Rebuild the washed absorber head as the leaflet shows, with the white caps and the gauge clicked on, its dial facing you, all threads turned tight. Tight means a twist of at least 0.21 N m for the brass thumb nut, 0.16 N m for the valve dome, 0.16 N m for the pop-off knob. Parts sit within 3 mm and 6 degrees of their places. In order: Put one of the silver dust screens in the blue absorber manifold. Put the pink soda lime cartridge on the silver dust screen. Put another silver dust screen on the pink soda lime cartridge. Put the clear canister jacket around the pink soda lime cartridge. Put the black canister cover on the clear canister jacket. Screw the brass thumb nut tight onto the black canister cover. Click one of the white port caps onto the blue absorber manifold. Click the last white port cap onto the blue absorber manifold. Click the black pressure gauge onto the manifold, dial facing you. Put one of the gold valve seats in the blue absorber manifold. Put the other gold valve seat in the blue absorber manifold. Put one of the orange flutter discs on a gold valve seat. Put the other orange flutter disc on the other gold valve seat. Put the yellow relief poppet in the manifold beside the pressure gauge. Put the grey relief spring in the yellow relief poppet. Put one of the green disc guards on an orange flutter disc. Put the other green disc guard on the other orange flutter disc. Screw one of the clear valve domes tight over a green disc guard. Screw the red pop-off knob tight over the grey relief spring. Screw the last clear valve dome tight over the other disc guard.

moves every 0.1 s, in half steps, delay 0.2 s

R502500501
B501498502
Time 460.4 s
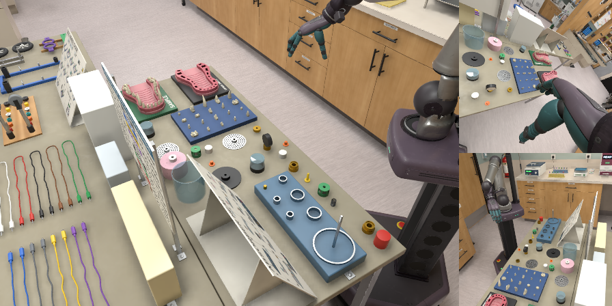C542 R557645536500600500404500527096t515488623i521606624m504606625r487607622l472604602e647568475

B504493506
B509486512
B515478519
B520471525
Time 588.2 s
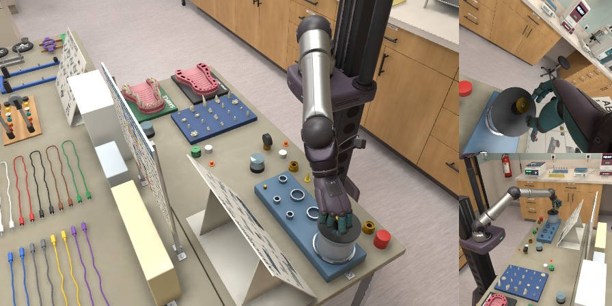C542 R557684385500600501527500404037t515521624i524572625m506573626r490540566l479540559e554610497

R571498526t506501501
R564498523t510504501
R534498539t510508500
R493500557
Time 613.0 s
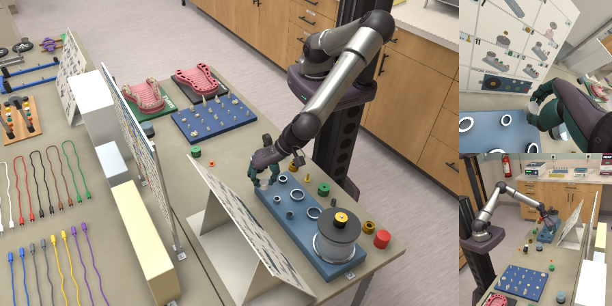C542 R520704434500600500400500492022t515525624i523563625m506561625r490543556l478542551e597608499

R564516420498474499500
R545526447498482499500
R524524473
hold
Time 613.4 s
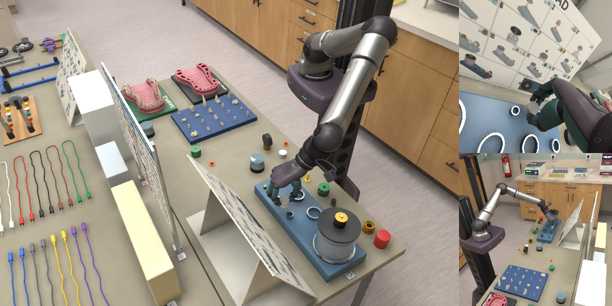C542 R531706420500600500403500476022t515525624i523563625m506561625r490543556l478542551e598613497

hold
hold
hold
R499500502
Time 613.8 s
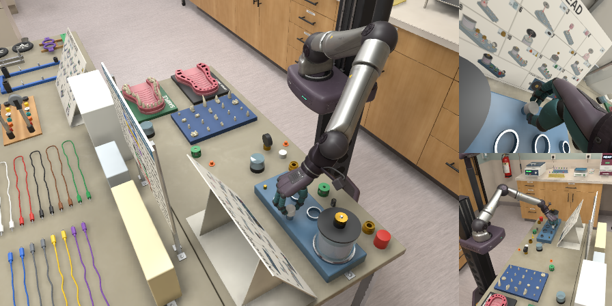C542 R533708418500600499403500475022t515525624i523563625m506561625r490543556l478542551e598614496

hold
R499504502
R499506502
R499508502
R501508503
R501508503
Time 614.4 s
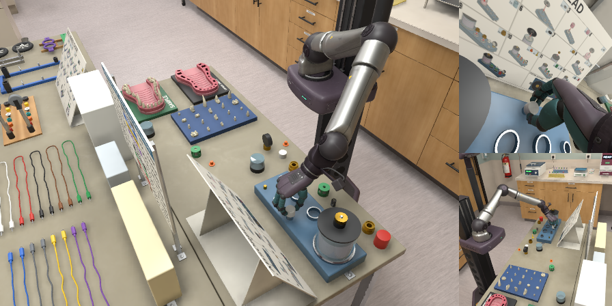C542 R532709418500600499403500475022t515525624i523563625m506561625r490543556l478542551e598615495

R501506503
R501504503
hold
hold
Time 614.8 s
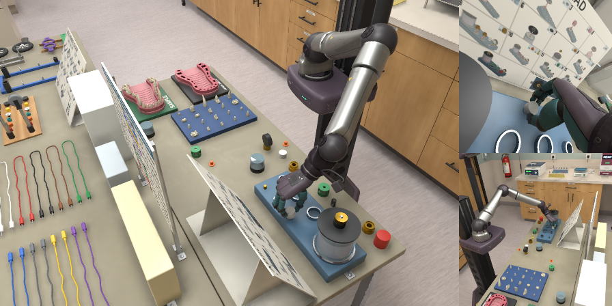C542 R532710418500600499403500475022t515525624i523563625m506561625r490543556l478542551e598615495

hold
R499500502
R499504502
R499506502
R501506503e504512495
R501506503e504512495
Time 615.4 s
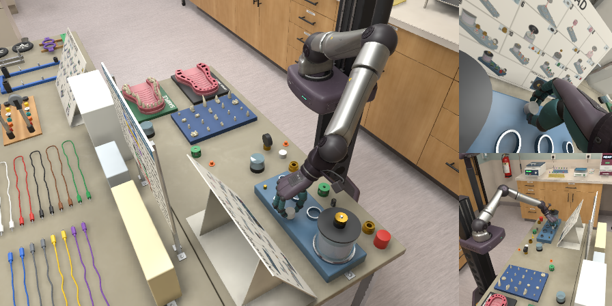C542 R532711418500600499403500475022t515525624i523563625m506561625r490543556l478542551e598616495

R501506503t500516496m500490496e504512495
R501506503
R501506503
hold
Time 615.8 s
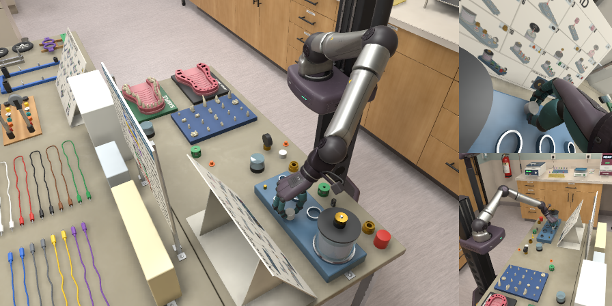C542 R532712418500600499403500475022t515525624i523563625m506561625r490543556l478542551e599617494

hold
hold
hold
R502496501502500501500t500508498i500497499m500495498
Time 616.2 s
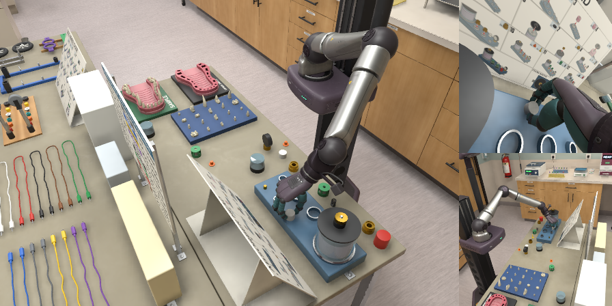C542 R532713418500600499403500475022t515525624i523563625m506561625r490543556l478542551e599618494

R504492500t501500500i500499500m500499500
R504486500t500498500i500502500m500502500
R504480500t500496500i500504500m500504500
R502472501t500493500i500509500m500512500r500499502l500499501
R502468501i500508500m500512500r500497503l501497503
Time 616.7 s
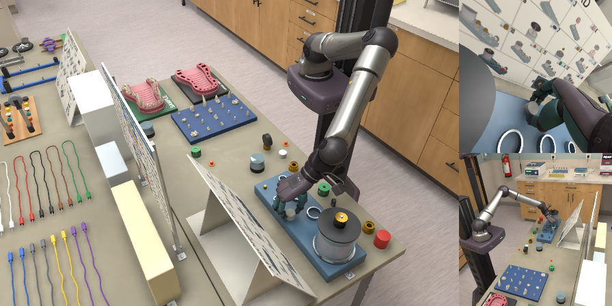C542 R533711418500600500403500475029t515522624i523567625m506565625r490543556l478542551e599617494

R507472505t500499500m500507500r500498506l500499503
R515478506t500502500m500501500r500499504l501499505
R526488510
R532496511r500500502l501499504
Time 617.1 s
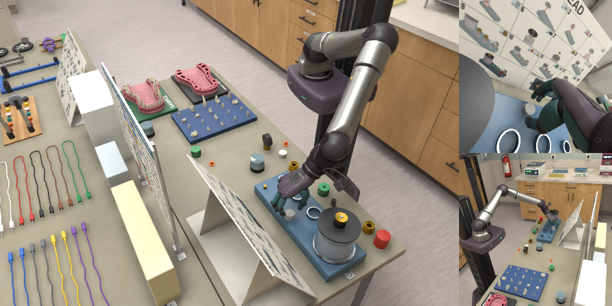C542 R534707418500600500403500475040t515519624i523574625m506574625r490540562l478540556e600615496

R532502511r500500502
R527508508r500500502
R517512507r500500502l500500501
R507520505r500500502
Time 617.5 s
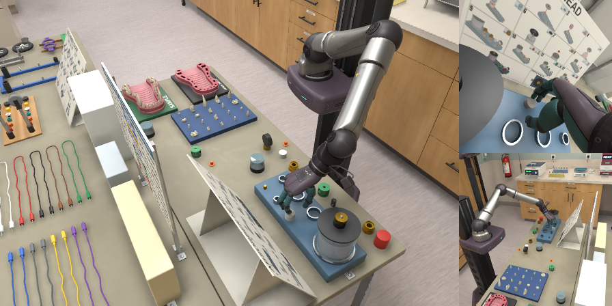C542 R539707419500600500403500475039t515520624i523574625m506574625r490540564l479539559e603614498

R501526503
R499532502
R501534503
R503540503
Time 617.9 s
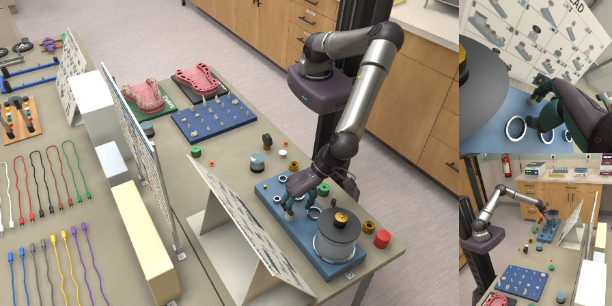C542 R539709419499600499403499475037t515520624i523572625m506572624r490540566l479539560e604615497

R502540505i501503501m501503502
R502534505i501504502
R504518506i501505503m501505503
R504502506i501506503m501506503
